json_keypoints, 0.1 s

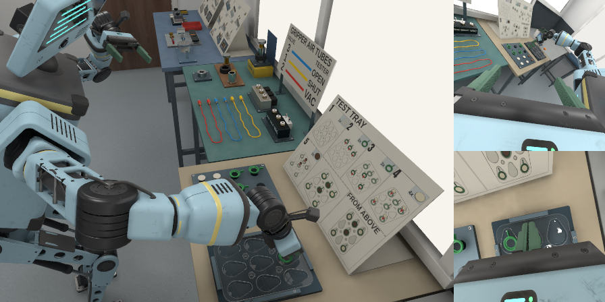R 595 -611 38, 47 -10 -88, -21 -98 0, 1. L 396 112 297, 30 -89 -35, -84 -42 34, 110. Base. Camera 238 -961 735, 33 70 -63, 91 -42 0
{"right": {"points": [539.3, -598.8, 143.5, 597.4, -600.5, 38.0, 593.0, -621.4, 38.1]}, "left": {"points": [359.9, 219.1, 339.0, 341.0, 85.3, 319.8, 450.4, 139.4, 275.0]}, "base": [0.0, 0.0, 0.000]}

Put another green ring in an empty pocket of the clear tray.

{"right": {"points": [539.8, -597.6, 140.5, 597.8, -600.1, 35.0, 593.4, -620.0, 35.0]}, "left": {"points": [360.0, 219.1, 338.9, 341.1, 85.3, 319.8, 450.5, 139.4, 274.9]}}
